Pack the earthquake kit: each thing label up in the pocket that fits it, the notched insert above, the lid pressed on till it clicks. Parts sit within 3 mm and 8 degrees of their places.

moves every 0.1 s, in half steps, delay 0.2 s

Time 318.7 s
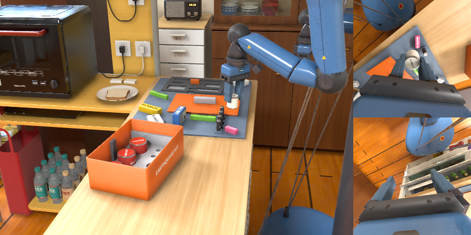C524 R625648674500600500457500409094e697586638 L543642601494600505417497444037e611610559

L403494405494496506500
L403500405493496504500
L405500404492496503500
L405500404493496500500
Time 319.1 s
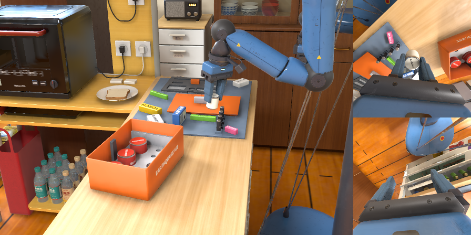C524 R625648674500600500457500409094e697586638 L523636581487599504419492442037e602611568

L403500405493496497500
L402502406496496493500
L402502406497496492500
L406504409499496491500
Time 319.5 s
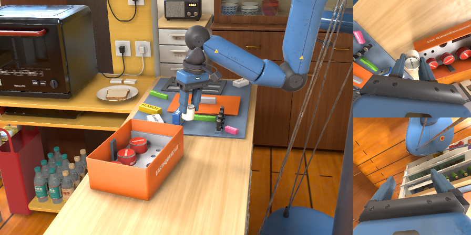C524 R625648674500600500457500409094e697586638 L502636561488599500421490440037e582611568

L416512418499498491500
L437534438500498493500
L457560459501498494500
L478582481500500496500
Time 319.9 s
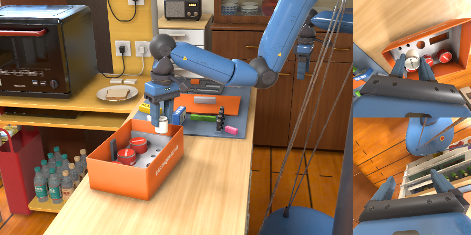C524 R625648674500600500457500409094e697586638 L482638542495600499422496438037e559604560

L493590493501500497500
L500574500
L500548500500500500500
L500526500
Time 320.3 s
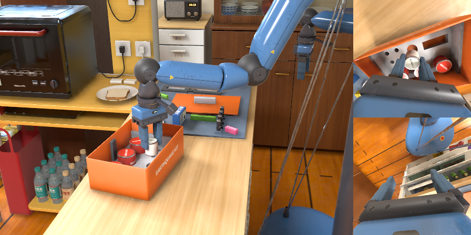C524 R625648674500600500457500409094e697586638 L476654536500600500422500438037e553601557

hold
hold
hold
hold
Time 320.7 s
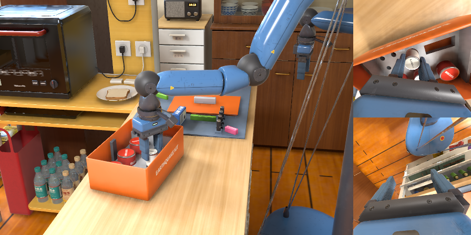C524 R625648674500600500457500409094e697586638 L476661536500600500422500438037e553601557

L500500500
L500502500501500497500
L500506500
L500508500
L500510500
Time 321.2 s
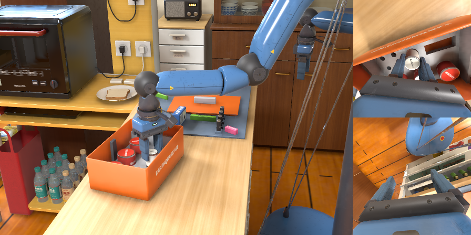C524 R625648674500600500457500409094e697586639 L476662536501600500422501438037e553601557

L500510500
L500510500
L500510500
L500510500
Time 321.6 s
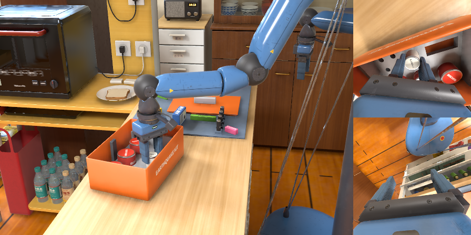C524 R625648674500600500457500409094e697586639 L476664536501600501422501438037e552601557

L500510500
L500510500
L500508500
hold
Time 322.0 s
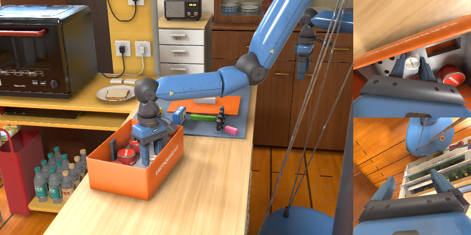C524 R625648674500600500457500409094e697586638 L476667536501600501422501438037e552601557

hold
hold
L500504500500500500510
hold
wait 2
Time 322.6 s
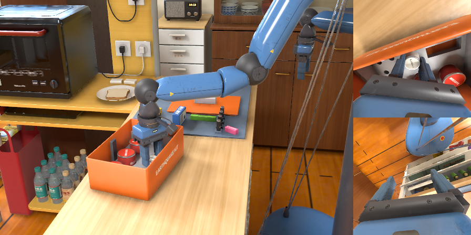C524 R625648674500600500457500409094e697586639 L476667536500600500422500438037e552601557

L500502500
hold
hold
hold
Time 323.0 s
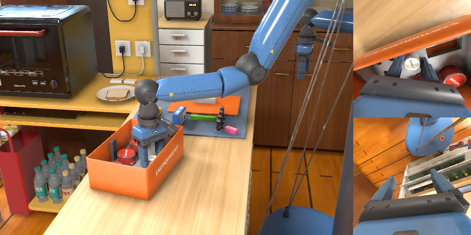C524 R625648674500600500457500409094e697586638 L476667536501600500422501438047e552601557

hold
L500484500
L500462500
L500434504500502500500
L504414514500504500500
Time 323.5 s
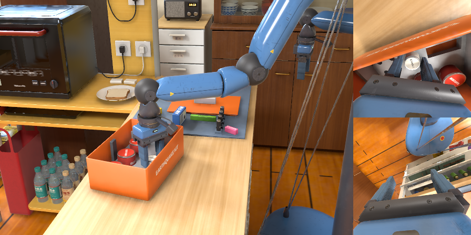C524 R625648674500600500457500409094e697586639 L476667536501600500422501438047e553601557

L512418540500514500500
L519438571500524500500
L524466601501534497500
L531488623501542497500
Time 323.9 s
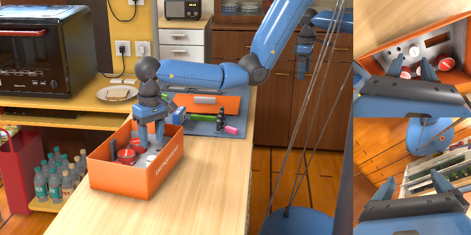C524 R625648674500600501457501409094e697586639 L477650540500600500419500442047e554602559

L532500631500546500500
L533502633500548500500
L534500635502548499500
L533502633502546499500
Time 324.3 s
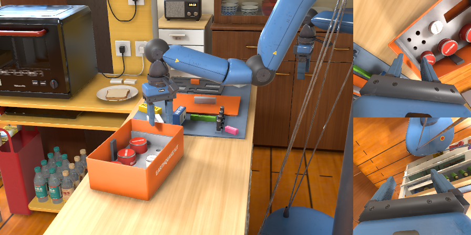C524 R625648674500600500457501409094e697586639 L483645565500600500405500468047e561606568

L533506633502546499500
L533514633502546499500
L532530624502544499500
L527544609502538499500
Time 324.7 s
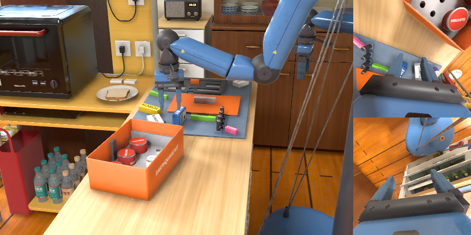C524 R625648674500600500457501409094e697586639 L491646594500600500400500503047e566607576

L520542580503528501500
L513528549501518502500
L507516522
hold
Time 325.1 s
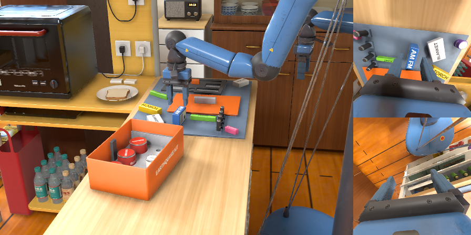C524 R625648674500600500457500409094e697586639 L497653617500600500405500530047e567607582

L500502500502500499500
hold
hold
L498510501500500500495
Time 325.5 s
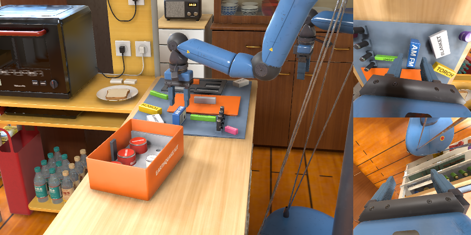C524 R625648674500600500457500409094e697586639 L497655619500600500406500533047e568607583

L497524502
L498536501
L498540501
L500534500
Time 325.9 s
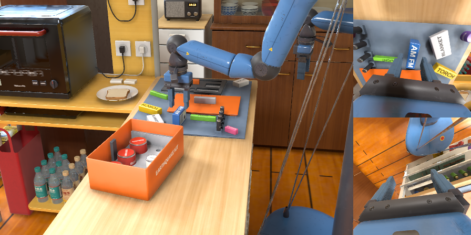C524 R625648674500600500457500409094e697586638 L497658620500600500406500533047e567607583

L500522500
L500510500
hold
hold
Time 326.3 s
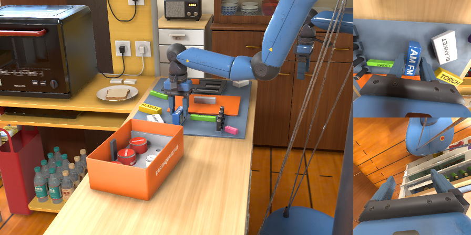C524 R625648674500600500457500409094e697586638 L497665620500600500406500533042e567607583

L500500500500500500476
hold
hold
hold
hold
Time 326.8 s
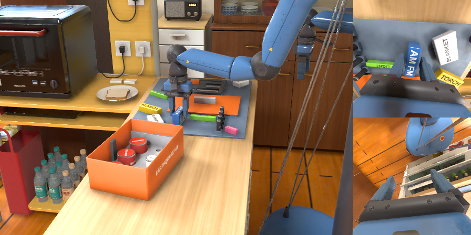C524 R625648674500600500457500409094e697586639 L497666620500600500406500533035e567607583

hold
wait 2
L500480500501500502500
L501458497502500503500
L497428481502500503500
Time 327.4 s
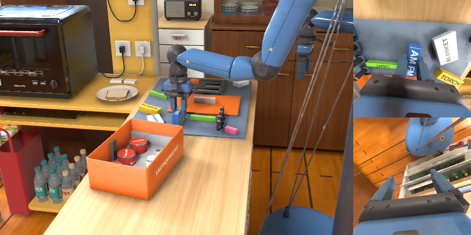C524 R625648674500600500457500409094e697586639 L497665620500600500406500533027e567607583

L493406459502500503500
L482400428500502504500
L474410398499502506500
L469438377499500506500
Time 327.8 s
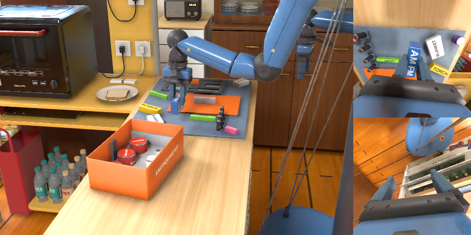C524 R625648674500600500457500409094e697586639 L495648614497600502406496533027e569607581

L466468370499500506500
L465488368
L462496367496502500500
L461500366495502496500
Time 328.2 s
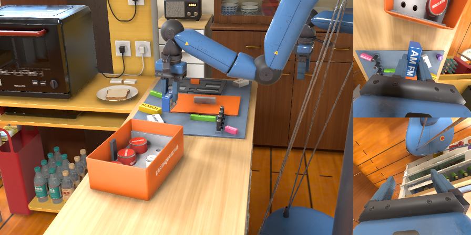C524 R625648674500600500457500409094e697586638 L489637587493600502406492534027e567608574

L462502367496502493500
L462502367497500495500
L463502365498500497500
L463502365500502496500
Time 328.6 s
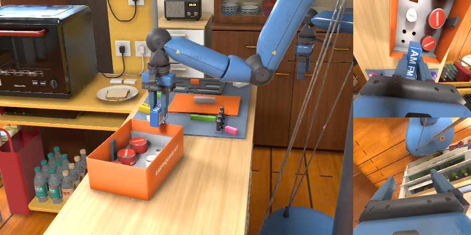C524 R625648674500600500457500409094e697586638 L480637558496600500407496536027e559605567

L465504368
L468524380499500498500
L473550399499500498500
L482576431
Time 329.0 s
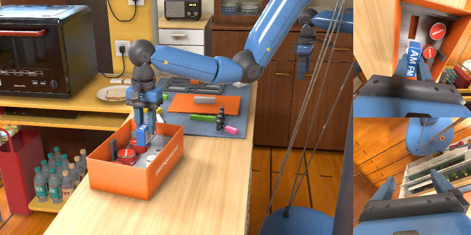C524 R625648674500600500457500409094e697586638 L473638533499600501407499536027e548598555

L490588462
L495574484
L498548497
L500524500
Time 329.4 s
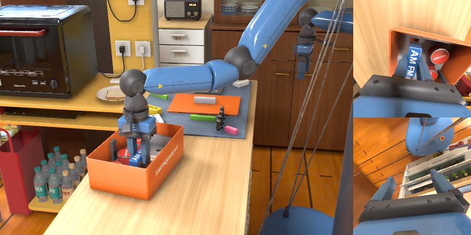C524 R625648674500600500457500409094e697586638 L469656517500600501407500536027e543593548

hold
L502500499
hold
L500500500
